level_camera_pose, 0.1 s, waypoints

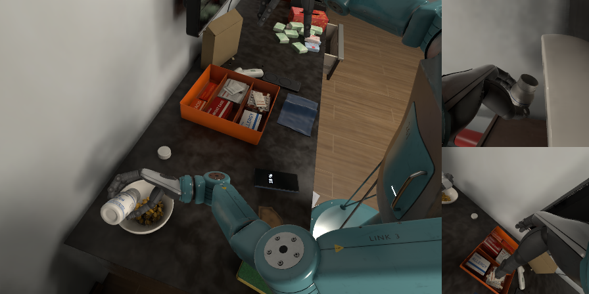R 190 269 616, 0 100 0, -95 0 30, 96, tips 15 -12 123, 21 106 124, 4 106 125. L -165 553 257, -76 33 -56, 64 53 -55, 46, tips 16 -13 124, 21 -73 125, 4 -74 125. Camera 679, 9 77 63, 99 -12 0
R548567404500600500405500530096t500500500i500500500m500500500 L459638314424533444564553445046t500500500i500500500m500500500

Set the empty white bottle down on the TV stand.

L458638315420542458559566453031t501487498i500509498m500505499
